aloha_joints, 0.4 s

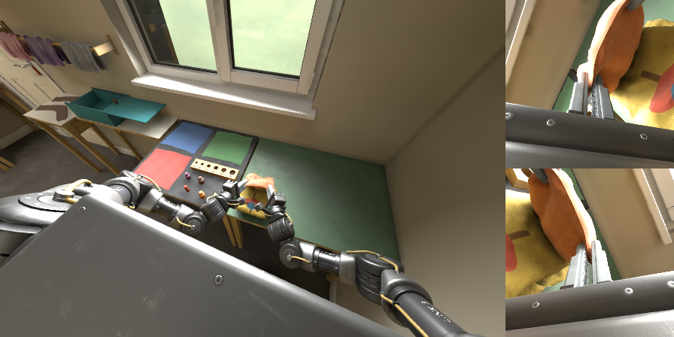R joints 34 5 -105 81 56 -35 -32, 502 101 161, 85 47 -25, 38 -20 90, 7. L joints 31 42 -105 106 67 -32 -32, 488 215 160, 92 -21 -32, -37 -27 -89, 7. Torso joints 933. Base. Head 22 53. Camera 119 28 821, 56 23 -80, 38 -93 0
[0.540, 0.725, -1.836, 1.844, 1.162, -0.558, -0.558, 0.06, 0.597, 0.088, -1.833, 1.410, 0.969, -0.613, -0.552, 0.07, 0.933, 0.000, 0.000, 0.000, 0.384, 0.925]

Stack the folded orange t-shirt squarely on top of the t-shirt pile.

[0.350, 0.666, -1.746, 1.716, 1.236, -0.362, -0.605, 0.04, 0.489, 0.025, -1.916, 1.237, 1.138, -0.477, -0.568, 0.06, 0.934, 0.000, 0.000, 0.000, 0.382, 0.925]
